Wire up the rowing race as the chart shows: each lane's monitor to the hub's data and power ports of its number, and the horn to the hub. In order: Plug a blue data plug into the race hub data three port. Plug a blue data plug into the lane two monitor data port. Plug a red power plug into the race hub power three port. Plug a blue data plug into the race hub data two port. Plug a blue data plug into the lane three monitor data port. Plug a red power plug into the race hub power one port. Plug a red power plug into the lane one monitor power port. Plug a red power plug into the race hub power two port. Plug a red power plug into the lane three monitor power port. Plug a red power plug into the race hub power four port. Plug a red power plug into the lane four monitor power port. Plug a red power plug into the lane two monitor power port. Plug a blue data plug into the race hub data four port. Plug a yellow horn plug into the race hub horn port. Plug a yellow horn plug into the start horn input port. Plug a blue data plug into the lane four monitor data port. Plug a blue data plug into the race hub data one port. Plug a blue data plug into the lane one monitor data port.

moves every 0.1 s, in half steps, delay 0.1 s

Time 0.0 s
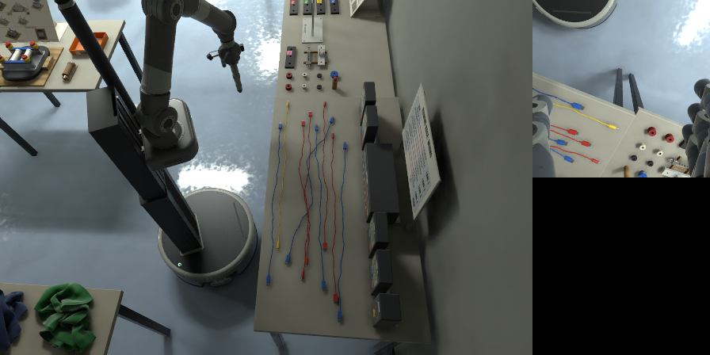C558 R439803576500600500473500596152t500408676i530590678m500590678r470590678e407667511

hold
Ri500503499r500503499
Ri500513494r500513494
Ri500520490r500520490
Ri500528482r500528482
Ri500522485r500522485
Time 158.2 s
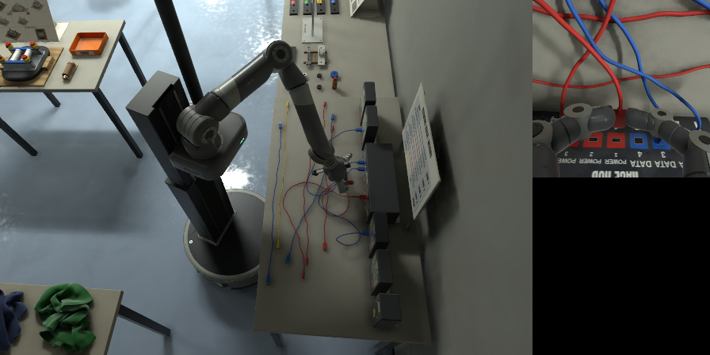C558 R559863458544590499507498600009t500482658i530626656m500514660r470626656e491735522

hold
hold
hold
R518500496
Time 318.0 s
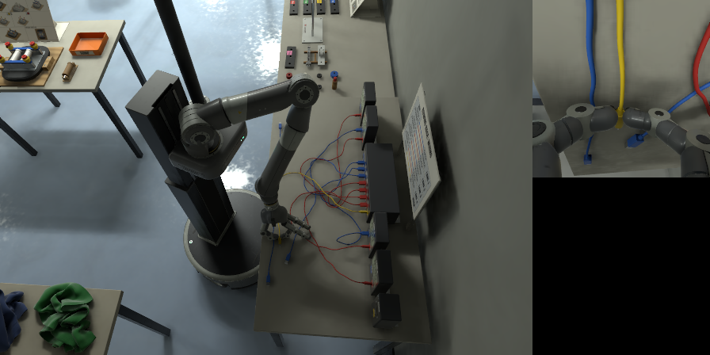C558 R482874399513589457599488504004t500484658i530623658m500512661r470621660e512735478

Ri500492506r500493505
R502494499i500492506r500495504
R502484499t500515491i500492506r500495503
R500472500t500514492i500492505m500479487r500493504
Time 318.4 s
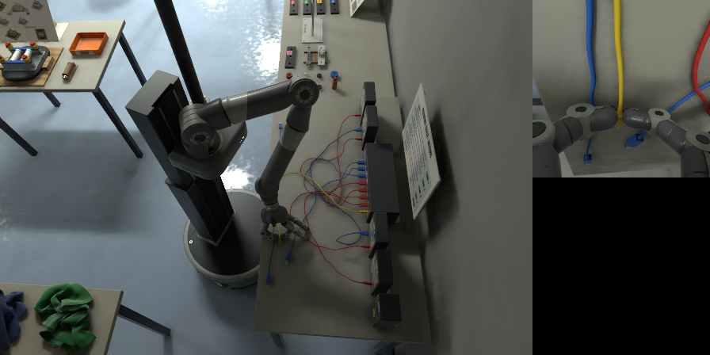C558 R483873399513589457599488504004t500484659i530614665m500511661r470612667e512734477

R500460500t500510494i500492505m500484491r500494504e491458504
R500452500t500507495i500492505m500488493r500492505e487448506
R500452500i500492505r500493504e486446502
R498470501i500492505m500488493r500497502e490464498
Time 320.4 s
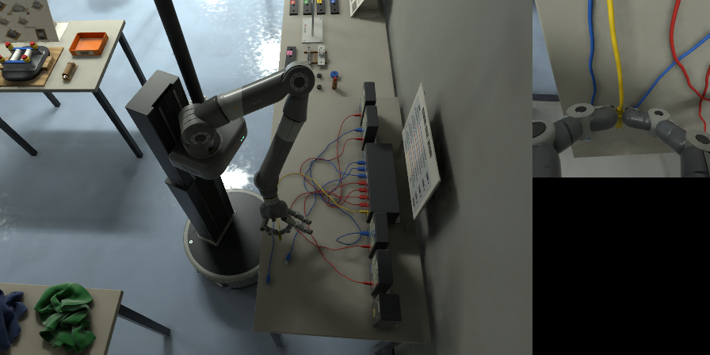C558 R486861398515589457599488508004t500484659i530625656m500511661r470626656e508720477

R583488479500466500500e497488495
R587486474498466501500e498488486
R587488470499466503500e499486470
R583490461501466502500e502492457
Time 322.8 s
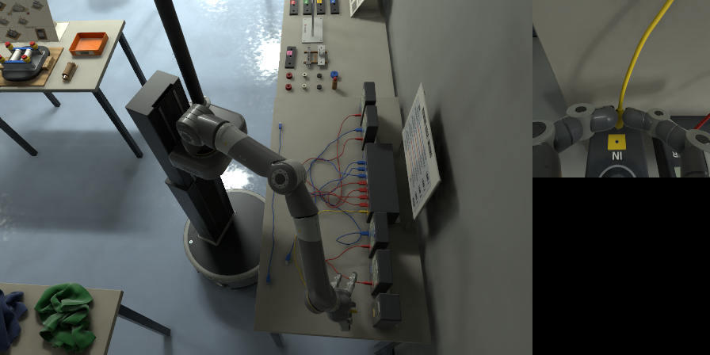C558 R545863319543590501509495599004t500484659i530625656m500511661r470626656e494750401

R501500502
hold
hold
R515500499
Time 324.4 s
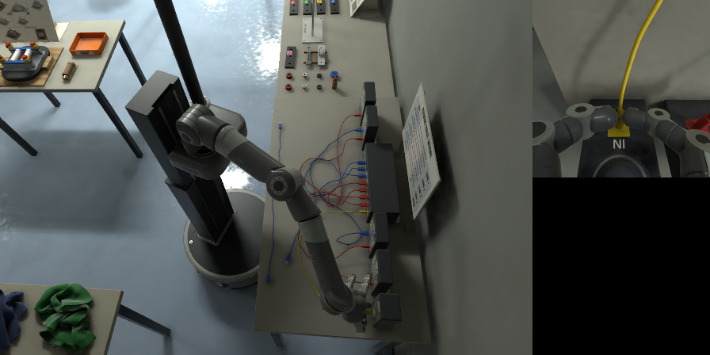C558 R558863318543590501509495599004t500484659i530625656m500511661r470626656e493757399

R500498500t500504498m500494497
R496498500502498499500t500501500m500499500
R490502502502492495500t500498500m500502500
R487506501503488492500t500497500m500503500
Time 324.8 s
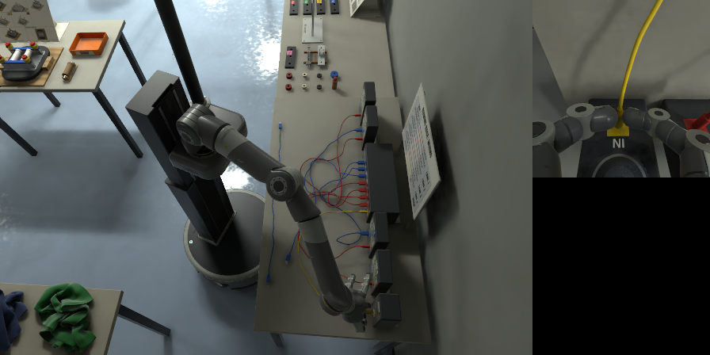C558 R557863318545589503506494600004t500484659i530625656m500511661r470626656e492757398

R494510501t500495500m500506500
R498512501501498497500m500506500r500499501
R501508502t500498499i500499501m500504499
hold
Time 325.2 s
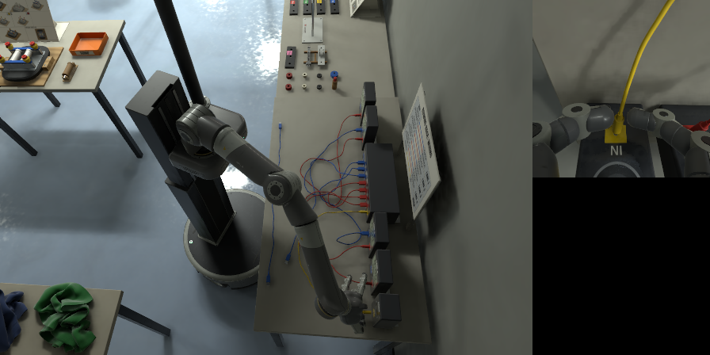C558 R556865319547588505503493600014t500480659i530625656m500517661r470626656e490759396

hold
hold
Rt500505500m500496500
Rt500506500m500495500
Rt500506500m500495500
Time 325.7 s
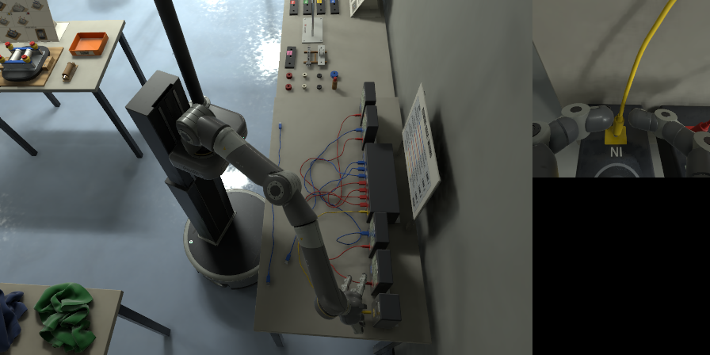C558 R556865319547588505503493600011t500481658i530625657m500516660r470625656e490759396

R503500501t500504500m500495500
R504498500t500504500m500495500
R509498500t500499500m500498500
R513498499t500506496i500497503m500490494r500498502
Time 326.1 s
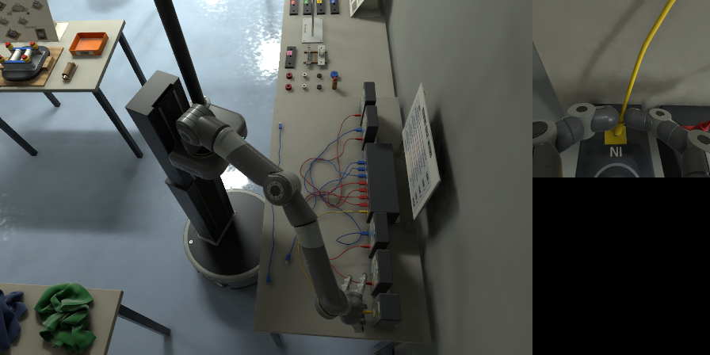C558 R557865319547588505503493600003t500485659i530625657m500512660r470625656e490759396

R515498499500498500500t500513491i500493506m500480487r500494505
R515498499t500519487i500493506m500472480r500491508
R515498499500500500500t500518488i500492506m500473481r500492507
R518496500i500492506r500492506
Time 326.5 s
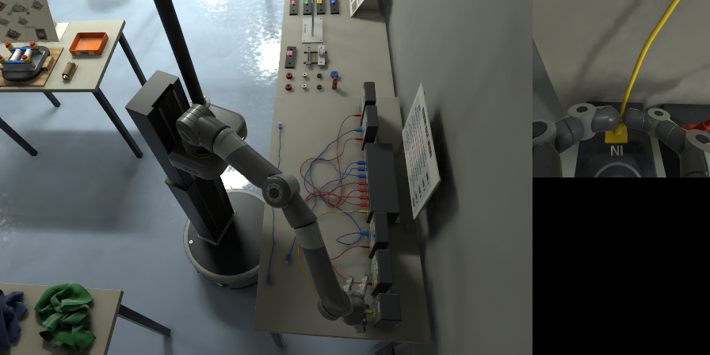C558 R558865318547588506502493600002t500486658i530619662m500511660r470619662e489761395

R522496501i500492506r500492506
Ri500492505r500493505
Ri500492505
R513494505i500492505
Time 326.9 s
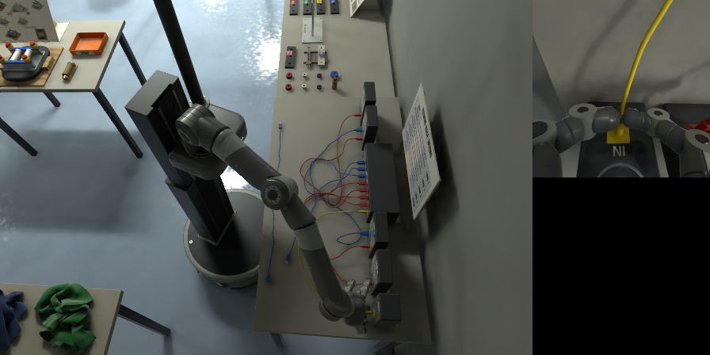C558 R559866318546588506502492600001t500486657i530610668m500510659r470610669e488762394

R507496506i500492505
R504496503i500492505m500473481
Rt500518489i500492505
hold
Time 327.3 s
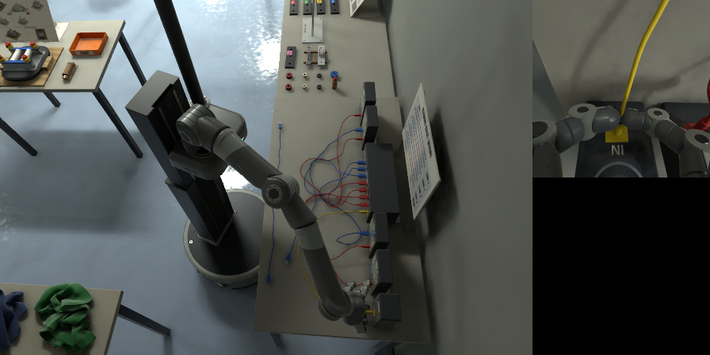C558 R559865318547588506503492600000t500486658i530603672m500510660r470608670e489761395

hold
R512498501
R518498500i500498501
R522496501
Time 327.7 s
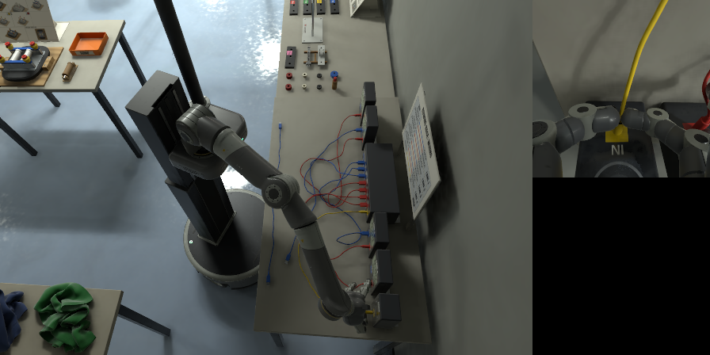C558 R559865318546588506503492600000t500486658i530601674m500510660r470608670e488762394

R527496501
hold
hold
R511496504
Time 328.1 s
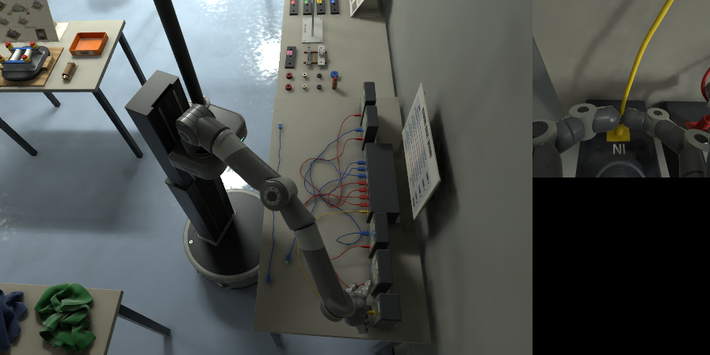C558 R560865318546588506502492600000t500486658i530600674m500510660r470609670e487763394

R504496505
R502498504
hold
hold
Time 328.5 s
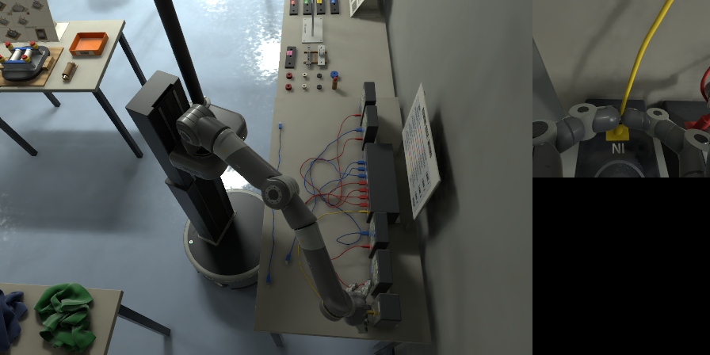C558 R560865318547588506502492600000t500486658i530600674m500510660r470608670e488762394

R502498504t500516489i500501499m500476482r500502499
R500498504t500506495i500511493m500489491r500505497
R497496504t500495500i500520486m500505498r500513490
R493490503t500490501i500521485m500511500r500508494
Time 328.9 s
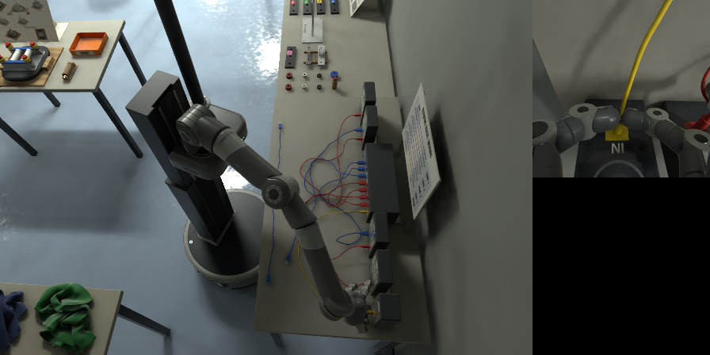C558 R560865318547588506502492600001t500485658i530605671m500509660r470610669e489761395

R482472504t500490501i500516488m500513501r500507495
R471454505500498500500t500493500m500510502r500505496
R454444515500490500500t500497499m500504500r500505496
R439444525501482502500t500500499m500500501r500506494
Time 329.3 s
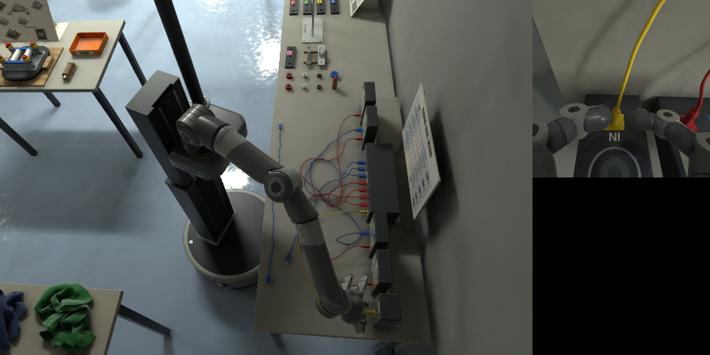C558 R555858320547588506501493600022t500476659i530625657m500522660r470619662e493749398

R434462533503474501500m500499500r500505495
R435486540504468503500r500504496
R436500543504464503500e500484504
R439504544504464503500e500492500
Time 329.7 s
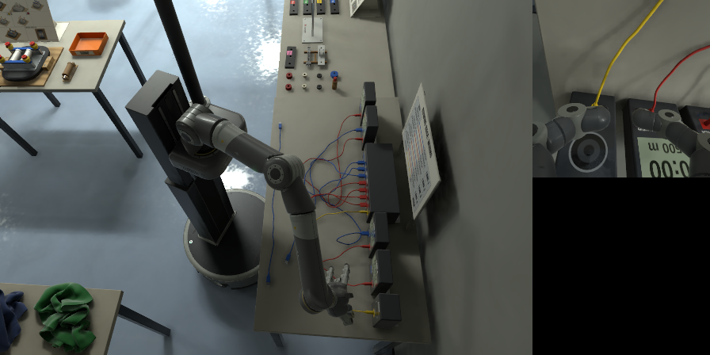C558 R540851328544588516480492598021t500476658i530625657m500521660r470620661e493739400

R439504544502464504500
R438504542501464502500
R440506542503466501500
R440506542504466503500r500505496
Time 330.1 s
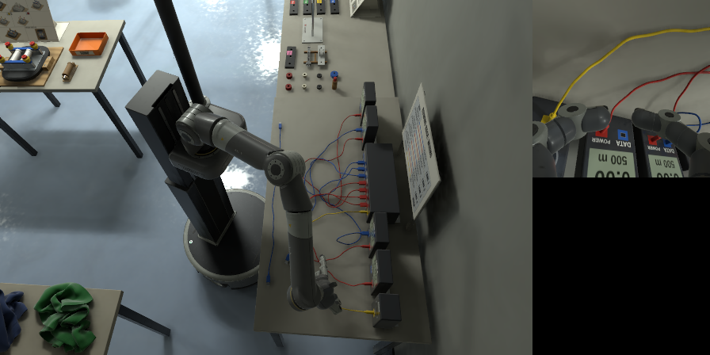C558 R528852337539589526458492590021t500477658i530625657m500521660r470620661e493736401

R441506543502464504500
R441506543502464504500
R441506543502464504500
R441506543502466504500
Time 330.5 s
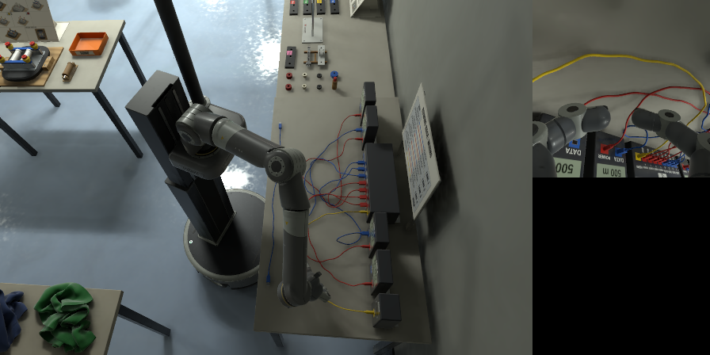C558 R513853348527589537433490574021t500477658i530625657m500521660r470625657e495734403

R441504543502466504500
R443504543501466502500e517508523
R441506543501466502500e519510526
R443510547502466504500
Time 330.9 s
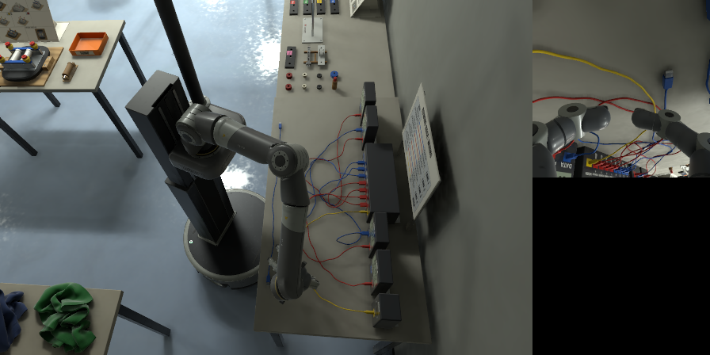C558 R501854356518589542418490556021t500477658i530625657m500521660r470625657e497734407

R448514544502468504500
R456522543499472503500
R471528536499480503500
R482530528501488502500
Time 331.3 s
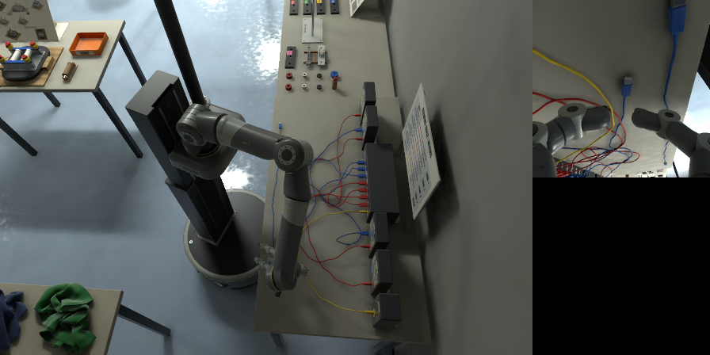C558 R489858367505589545406489533021t500477658i530625657m500521660r470625657e502738414

R492520515501494502500
hold
hold
R501500502500508500500
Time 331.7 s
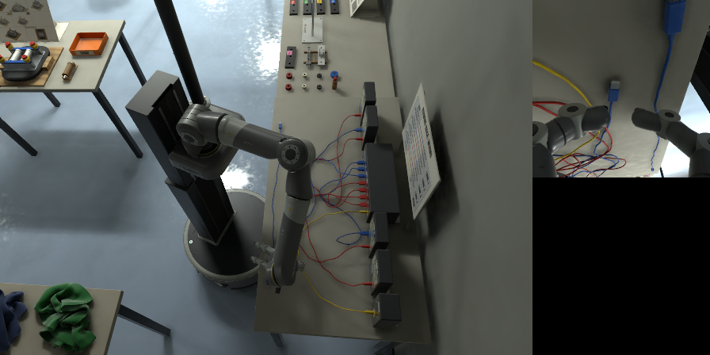C558 R487862370502589545405488529021t500477658i530625657m500521660r470625657e503739415

R499500503500518500500
R499500503500528500500
R502500504500534500500
R501500506500536500500
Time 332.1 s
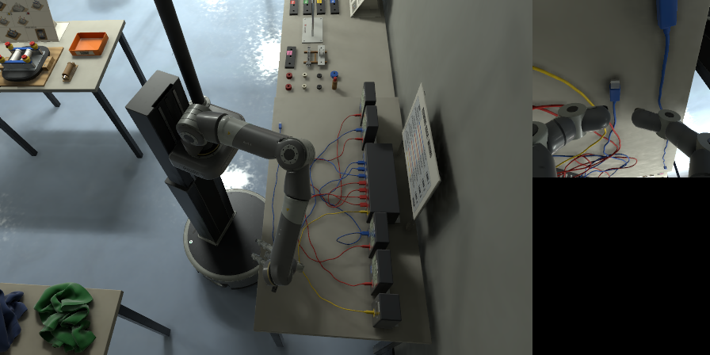C558 R487862371508589544410488541021t500477658i530625657m500521660r470625657e502738414

R501500506500536500500
R501498506500536500500
R501498506500534500500e497488499
R501500506500534500500
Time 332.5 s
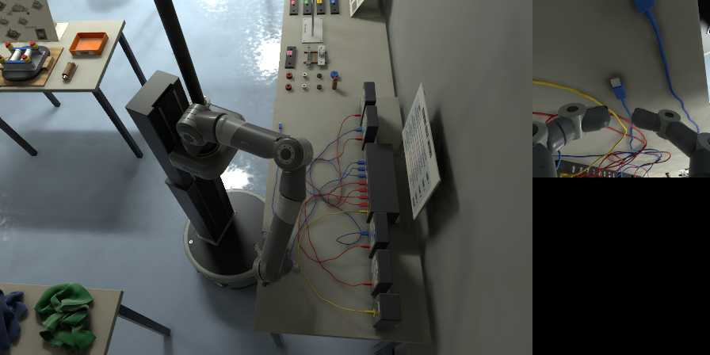C558 R488862372520589540425488565021t500477658i530625657m500521660r470625657e500733412

R501500506500536500500
R501498506500536500500
R501500506500534500500
R502500508500534500500
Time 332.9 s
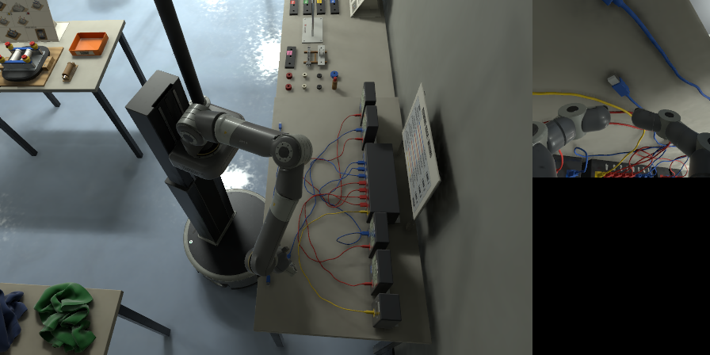C558 R488862373531589532448487585021t500477658i530625657m500521660r470625657e499729412

R503500505500536500500
R501500506500536500500
R502498508500534500500
R502498508500534500500
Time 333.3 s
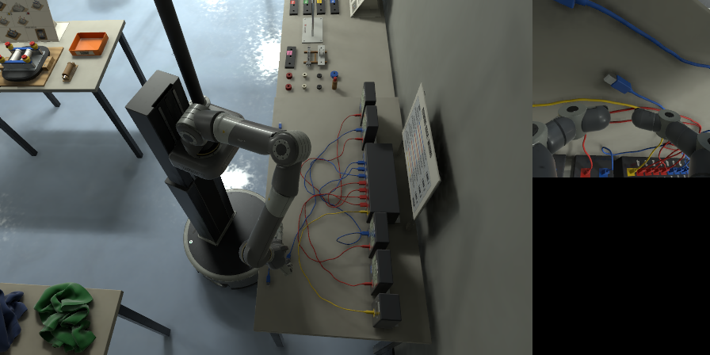C558 R489862375539589523474487596021t500477658i530625657m500521660r470625657e498724412

R503500507500534500500e499486507
R501500506500536500500e499488507
R502500508500536500500
R503500507499534498500
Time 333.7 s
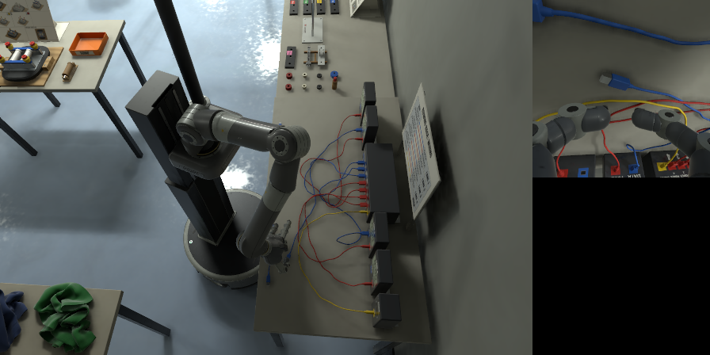C558 R489862376543589513497487599021t500477658i530625657m500521660r470625657e498722413

R503500507499534498500
R503500507500536500500
R503498507500536500500e505486520
R502500508500534500500e508488521
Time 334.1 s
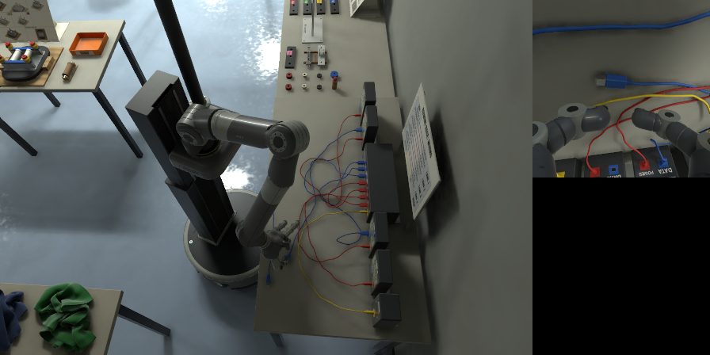C558 R490862377546589498528487595021t500477658i530625657m500521660r470625657e498717416

R503500507500534500500
R503500507500536500500
R502500508498534501500
R503500507498534501500
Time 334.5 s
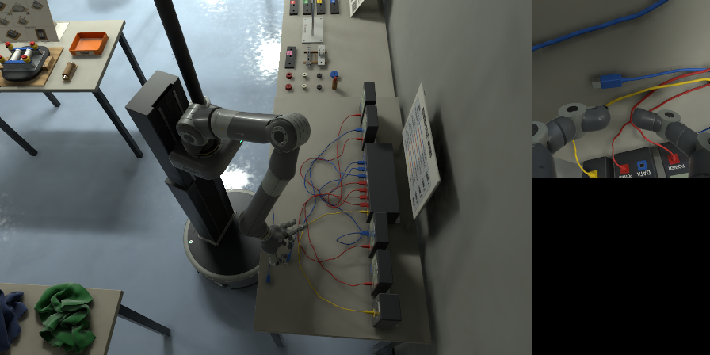C558 R491862378543589486553487584021t500477658i530625657m500521660r470625657e498714420

R505500506500536500500
R505500506500536500500
R503498505500534500500
R503498507500534500500
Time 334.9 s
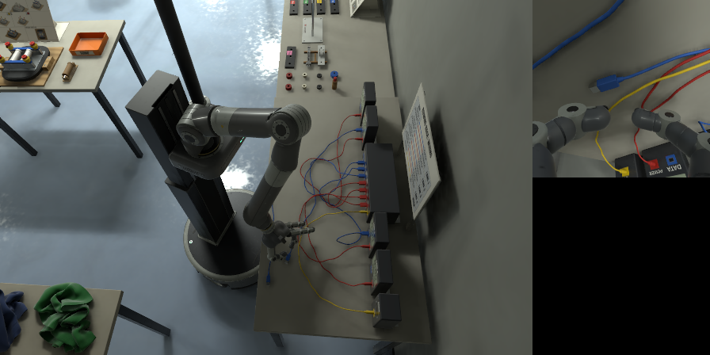C558 R491862379539589476572487568021t500477658i530625657m500521660r470625657e499712424

R503500507501536502500
R504500509501536502500
R503500507498534501500
R505500506498534501500
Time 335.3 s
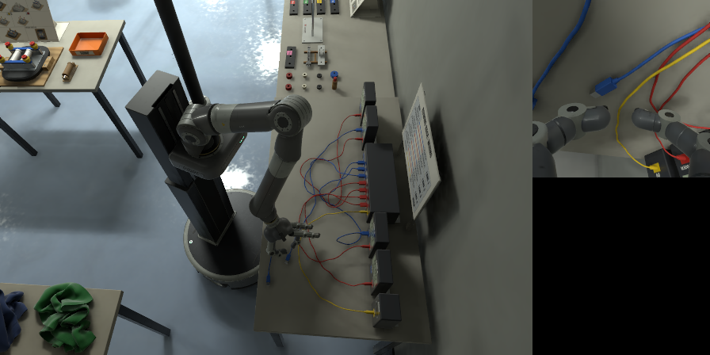C558 R492862381529589466589487543021t500477658i530625657m500521660r470625657e501709432

R505500506500536500500
R505500506500536500500
R505500506498534501500
R505500506498534501500
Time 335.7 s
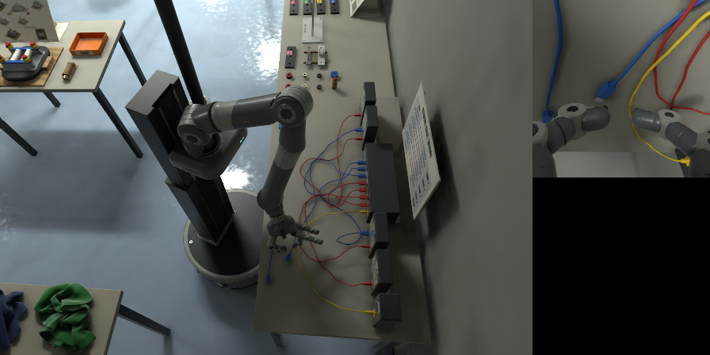C558 R493862382519589459598487517021t500477658i530625657m500521660r470625657e503708440

R504500505500536500500
R504500505500536500500
R504498505501534502500
R505498506501530502500
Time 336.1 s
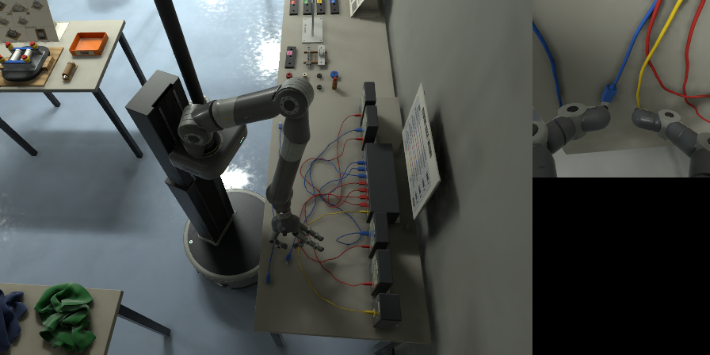C558 R494862383507589455599487489021t500477658i530625657m500521660r470625657e504708447

R504500505498528501500
R504500503498524501500
R504500503500516500500
R501500502500508500500
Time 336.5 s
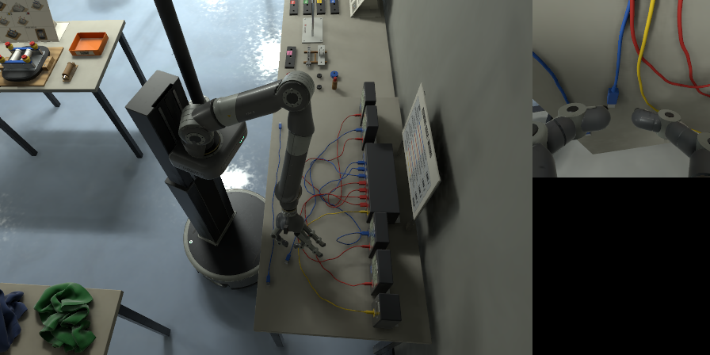C558 R494862384498589455595487471021t500477658i530625657m500521660r470625657e505709453

hold
hold
R495520489500502500500
R490538478
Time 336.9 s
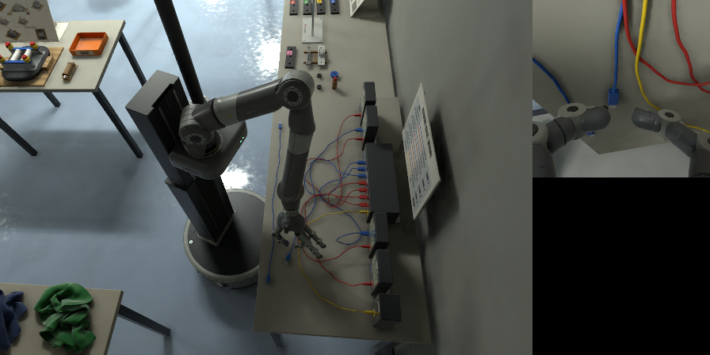C558 R494862384496589455594487467021t500477658i530625657m500521660r470625657e506711453

R492544477500502500500
R493538486
R497530493
R499522498500500500500
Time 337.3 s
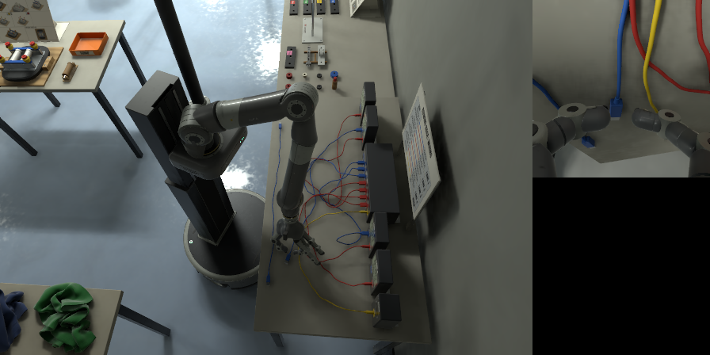C558 R492870380495589455593488466021t500477658i530625657m500521660r470625657e508718448

R500514500
R500508500
hold
hold
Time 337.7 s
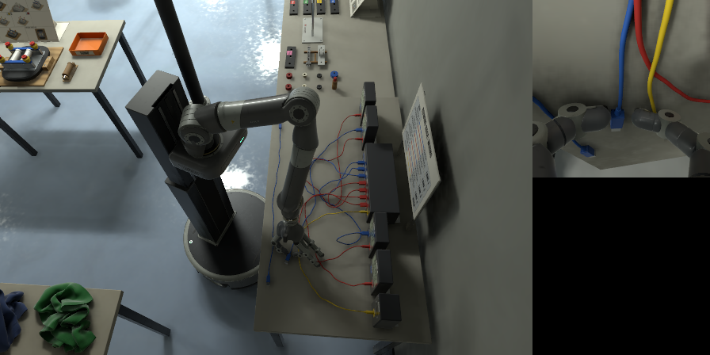C558 R492874380495589455593488466021t500477658i530625657m500521660r470625657e509721447

hold
Rt500504501m500495500
hold
Rt500504500m500495500
Rt500504500m500495500
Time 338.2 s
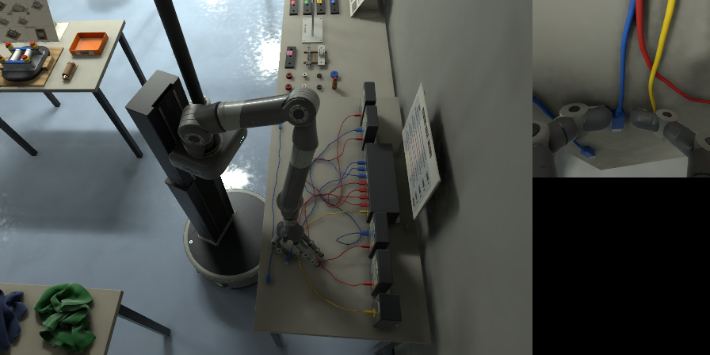C558 R492874380495589455593488466014t500480658i530625657m500517660r470625657e509721447

Rm500495500
Rt500503500m500495500
Rt500504500m500495500
Rt500502498i500499501m500495497r500499501
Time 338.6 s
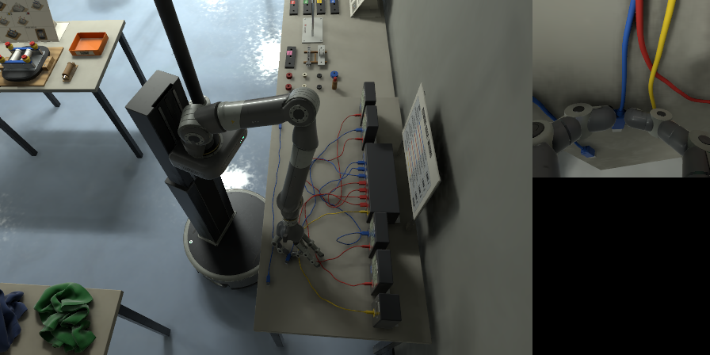C558 R492874380495589455593488466008t500482658i530625657m500513661r470625657e509721447

R500498500i500496503m500494496r500497503
R500490500t500505497i500495504m500491495r500496504
R500476500i500494505r500495504
R500464500t500507497i500492506m500491496r500495504
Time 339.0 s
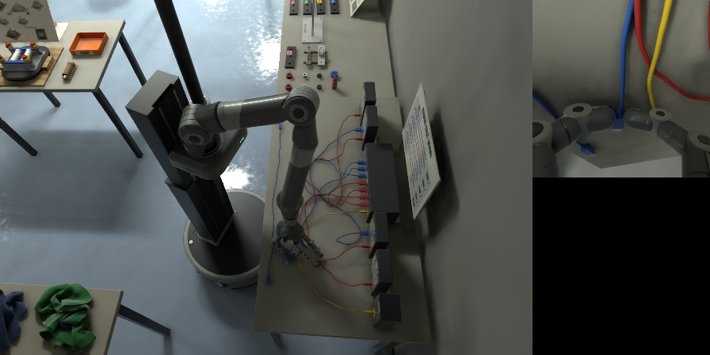C558 R492871380495589455593488466007t500482658i530620661m500513660r470621660e509719448

R500456500i500492506m500490495r500494505
R499450498t500507496i500492506m500489494r500492506
R500458500t500508496i500492505m500488493r500492506
Ri500492505m500487493r500495504
